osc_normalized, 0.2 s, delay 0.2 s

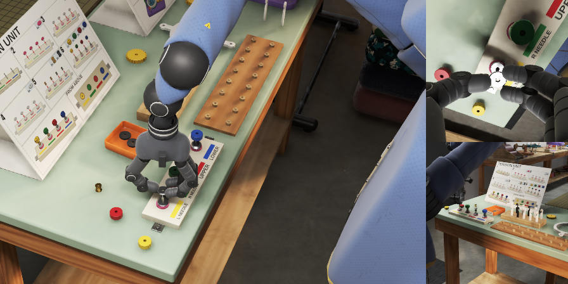R 537 239 925, 0 0 -100, -81 -58 0, 12, tips 0 -19 158, 15 15 160, -15 15 160. Base. Camera -86 1071 2071, 37 -62 -69, -82 -56 6

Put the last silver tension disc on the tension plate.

[0.002, -0.001, -0.033, 0.000, 0.000, 0.000, 1.00, 0.000, 0.000, 0.000, 0.000, 0.000, 0.000, 0.000, 0.000, 0.000, 0.000, 0.000, 0.000]
